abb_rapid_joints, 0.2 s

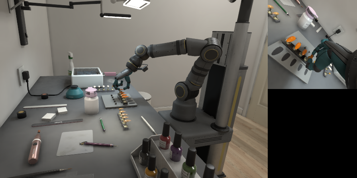R joints 73 -33 49 126 52 49 -48, 418 -30 799, 0 -1 -100, 100 1 0, 9, tips 14 24 90, 15 54 91, 6 37 56. Torso joints 268. Base. Camera 611 813 1093, -28 -91 -31, -96 28 4
MoveAbsJ [73.5,-32.5,49.0,126.2,51.6,49.3,-48.1], vmax, fine, tool0;
g_MoveTo 8.8;
Set_thumb [14.4,24.5,90.2];
Set_index [14.6,54.2,91.1];
Set_middle [5.6,37.5,55.6];
Set_torso [268.5];
Set_base [0.0,0.0,0.0];

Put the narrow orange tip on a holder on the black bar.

MoveAbsJ [73.4,-32.2,49.4,126.7,51.8,48.5,-48.4], vmax, fine, tool0;
g_MoveTo 0.0;
Set_thumb [14.4,27.4,89.1];
Set_index [14.6,51.5,90.0];
Set_base [0.1,-0.1,0.0];
